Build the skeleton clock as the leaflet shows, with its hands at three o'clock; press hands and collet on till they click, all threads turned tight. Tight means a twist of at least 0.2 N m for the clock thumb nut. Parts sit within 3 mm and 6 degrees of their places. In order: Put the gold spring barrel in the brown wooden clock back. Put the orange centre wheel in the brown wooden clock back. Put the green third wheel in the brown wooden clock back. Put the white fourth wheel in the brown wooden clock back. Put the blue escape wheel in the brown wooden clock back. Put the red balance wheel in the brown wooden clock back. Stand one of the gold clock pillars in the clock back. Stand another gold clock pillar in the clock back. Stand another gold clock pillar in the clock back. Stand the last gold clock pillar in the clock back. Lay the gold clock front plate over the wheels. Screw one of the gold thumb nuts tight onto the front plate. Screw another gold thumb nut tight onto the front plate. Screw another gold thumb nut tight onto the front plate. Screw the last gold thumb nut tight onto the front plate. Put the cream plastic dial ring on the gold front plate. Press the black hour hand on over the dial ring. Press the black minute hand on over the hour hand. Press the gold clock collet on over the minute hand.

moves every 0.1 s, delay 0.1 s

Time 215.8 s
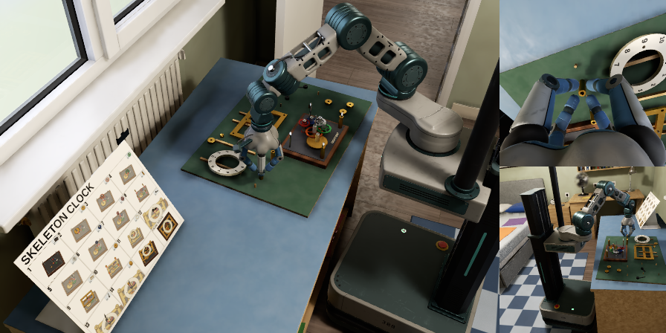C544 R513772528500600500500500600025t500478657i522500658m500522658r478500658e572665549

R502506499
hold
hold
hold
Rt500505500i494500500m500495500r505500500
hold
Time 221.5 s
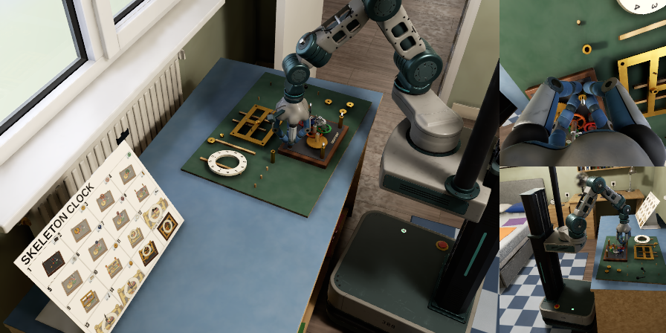C544 R537769559499600500500500600012t500484657i515500658m500515658r484500658e594655567

Ri503500500m500502500
Rm500502500
R502497500t500499500
R502492500
R501483499i501500500
R501472499
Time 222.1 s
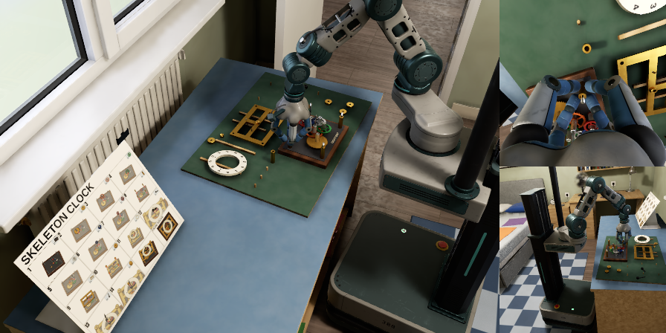C544 R537768559499600500499500600019t500481657i519500657m500519657r481500658e595654567

R495471494500497500500
R484481486500493500500
R475494480500491499500
R473504478500491499500
R480510483500493500500
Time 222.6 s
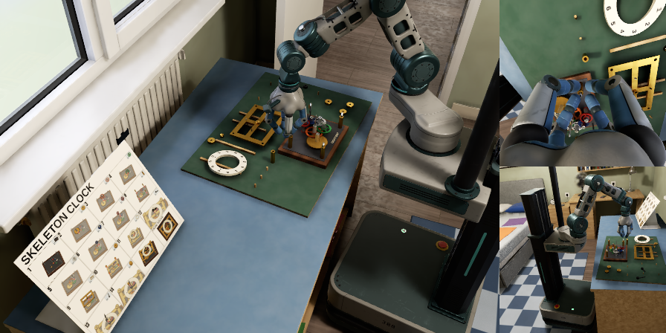C544 R531757555499600500491500600019t500481657i520500657m500519657r481500658e595652565

R490512490500495500500
R498509496
R501504499500499501500
hold
hold
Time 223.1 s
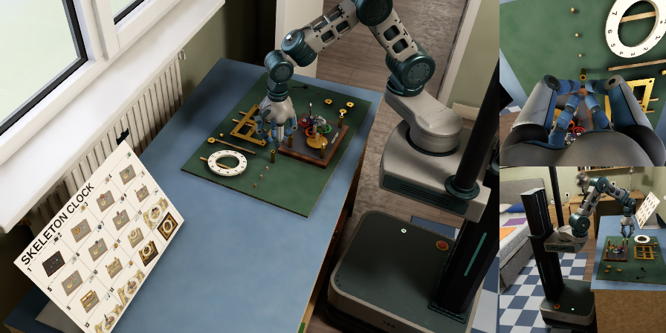C544 R525761550500600500484500599019t500481657i520500657m500519657r481500658e587655562

R500504498t500497501i502500500m500503500r497500500
R498508495
R497515493i502500500
R496520492t500499500
R497522494
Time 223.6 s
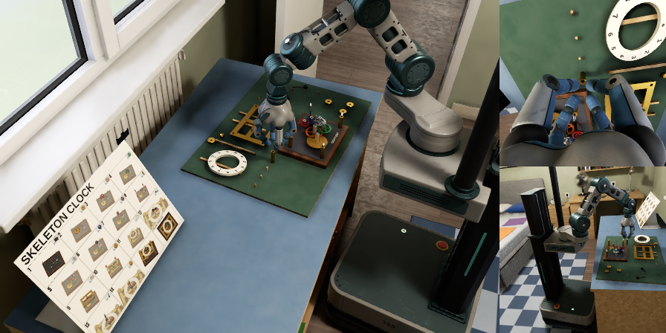C544 R524764548500600500483500599024t500478658i521500657m500522657r478500658e585657561

R499521497
R501517499
R502512499
R502506499
hold
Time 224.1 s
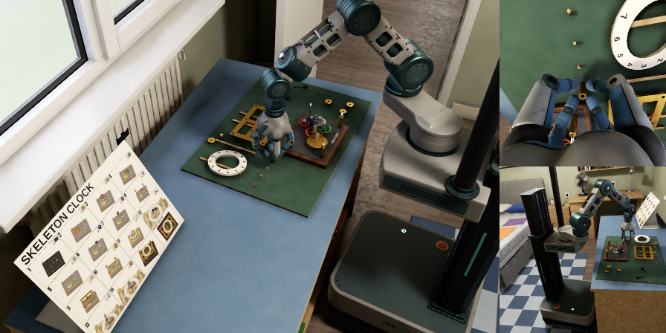C544 R523774547500600500483500599025t500478658i522500657m500522657r478500658e580661559

hold
Rt500505500i495500500m500495500r505500500
hold
Rt500505500i495500500r505500500
Rt500505500i495500500m500495500r506500500
Rt500505500i495500500m500495500r505500500
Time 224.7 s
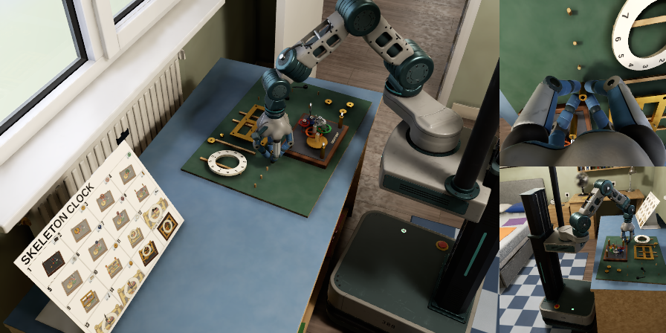C544 R523774547500600500483500599016t500483658i517500658m500518657r482500658e580661559

Rt500505500i495500500m500495500r506500500
Rt500501499i498500499m500498499r502500499
Rt500505497i492500495m500492495r509500495
Rt500509494i485500491m500485491r515500491
R501501499t500512493i482500489m500482489r519500488
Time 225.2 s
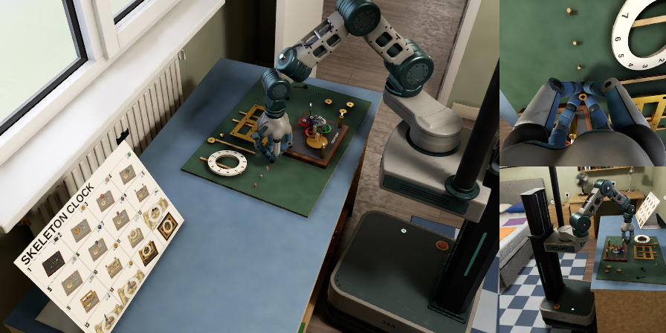C544 R523774547500600500483500599010t500486658i514500658m500515658r486500658e580661559

R501500499r518500490
R501497499m500483491
R501492500
R501484500e498502505
R501476499e503500506
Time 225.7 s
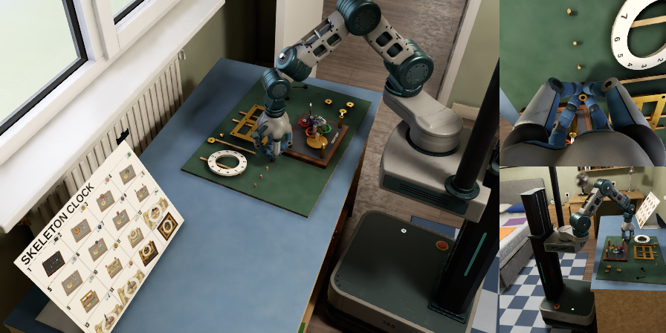C544 R523773547500600500483500599007t500487656i513500657m500514657r487500657e580660559

R502467500500499500500
R504462502500497500500
R508461510500496500500
R515464518500496499500
R521475529500496499500
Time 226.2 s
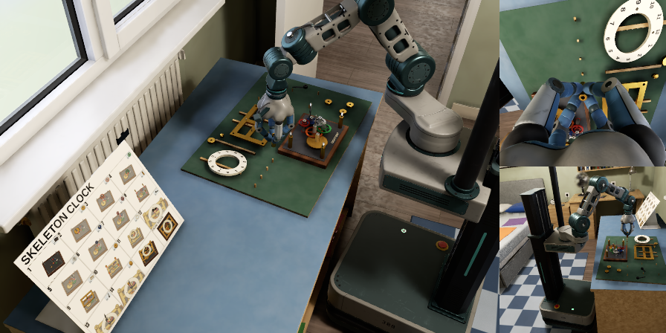C544 R524756549499600500480500598007t500487656i513500657m500514657r487500657e589654562

R526487536501496500500
R529495540501496500500
R530499541500496499500
R530501541500496499500
R530501541500496500500
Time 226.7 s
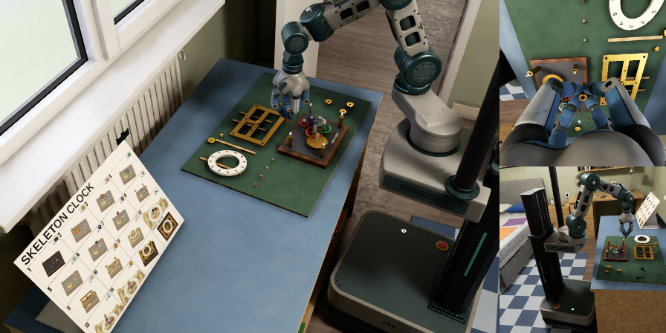C544 R536748568499600500473500596007t500487656i513500657m500514657r487500657e604648571

R530500541500496500500
R529500541500496500500
R527501538501496499500
R525501533501497499500
R518501523500498500500t500510495m500483490r518500490
